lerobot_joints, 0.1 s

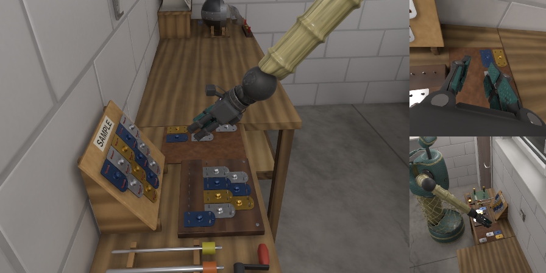R joints 129 34 14 105 3 13 130, 869 -318 86, 69 20 -70, 28 -96 0, 40. Torso joints 621. Base. Camera 405 281 571, 49 -66 -57, -81 -58 -2
{"j1.pos": 128.9, "j2.pos": 34.3, "j3.pos": 13.6, "j4.pos": 105.1, "j5.pos": 3.4, "j6.pos": 13.1, "j7.pos": 130.3, "grip.pos": 35, "t1.pos": 620.9, "forward.pos": 0.0, "left.pos": 0.0, "turn_left.pos": 0.0}

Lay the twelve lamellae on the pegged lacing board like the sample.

{"j1.pos": 126.9, "j2.pos": 36.6, "j3.pos": 14.3, "j4.pos": 99.7, "j5.pos": 2.4, "j6.pos": 8.9, "j7.pos": 128.7, "grip.pos": 35, "t1.pos": 620.7, "forward.pos": 0.0, "left.pos": 0.0, "turn_left.pos": 0.0}
